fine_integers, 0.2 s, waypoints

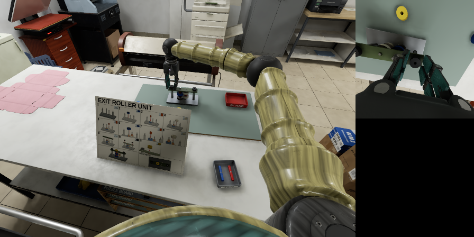R 935 -359 121, 0 0 -100, 61 79 0, 35. Base. Head -24 46. Camera 124 -35 723, 64 -28 -72, -41 -91 0
93544,-35904,12068,10200,29712,11,3484,0,0,0,-4216,7989

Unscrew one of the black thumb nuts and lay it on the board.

93530,-35838,12007,16509,26732,16,3487,7,0,-4,-4199,7985
